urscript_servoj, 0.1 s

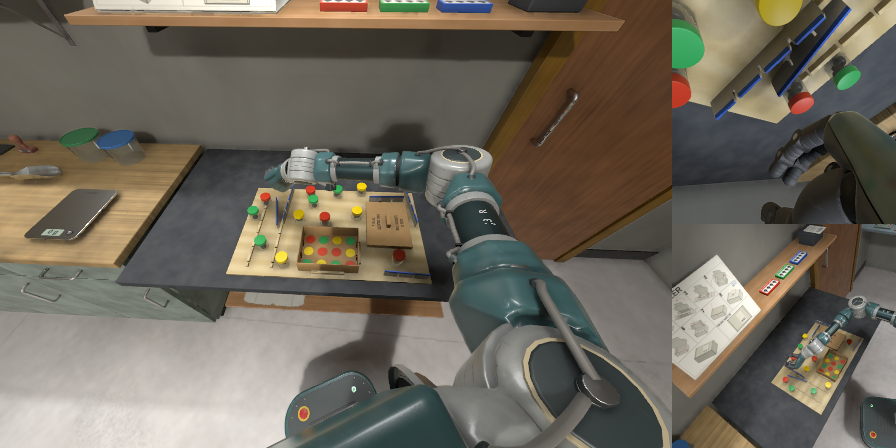R joints 79 36 -93 87 41 -38 -75, 731 -80 146, 97 -12 -20, -7 66 -75, 21, tips 15 29 125, 24 65 125, 6 65 125, -10 40 66, -22 39 60. Torso joints 714. Base. Head -21 52. Camera 125 -30 609, 57 -22 -79, -36 -93 0
servoj([1.3705, 0.6263, -1.6306, 1.5169, 0.7186, -0.6617, -1.3035])
rq_move(199)
set_thumb([0.015, 0.029, 0.125])
set_index([0.024, 0.065, 0.125])
set_middle([0.006, 0.065, 0.125])
set_ring([-0.010, 0.040, 0.066])
set_little([-0.022, 0.039, 0.060])
set_torso([0.714])
set_base([0.000, 0.000, 0.0000])
set_head([-0.3669, 0.9063])

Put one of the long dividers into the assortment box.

servoj([1.4209, 0.6186, -1.6142, 1.4715, 0.9911, -0.7745, -1.1824])
set_index([0.024, 0.064, 0.126])
set_middle([0.006, 0.064, 0.125])
set_ring([-0.010, 0.040, 0.067])
set_little([-0.021, 0.038, 0.060])
set_base([0.000, 0.000, -0.0001])
